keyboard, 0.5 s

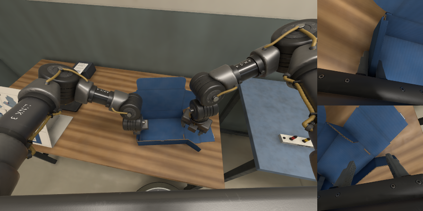R 155 574 291, 3 99 13, 86 4 -51, 72. L -107 672 350, -2 93 37, 100 0 6, 9. Base. Head -2 53. Camera 694, 0 80 60, 100 0 0

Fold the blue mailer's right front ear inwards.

R> d13 f4 s60 k11 e32 L> x1
